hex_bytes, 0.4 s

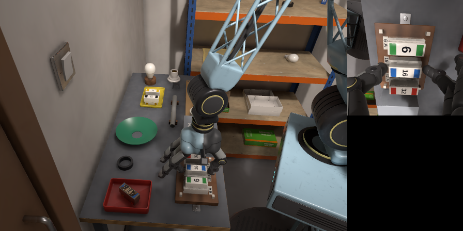R 90 613 507, 0 100 1, -100 0 5, 72, tips 0 -48 175, 30 105 172, 0 47 178, -30 105 172. Camera 676, 2 62 78, 100 -3 0

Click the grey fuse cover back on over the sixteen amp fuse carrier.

7E77F772380080080082180082380A80088079C8007DA80180087E79D
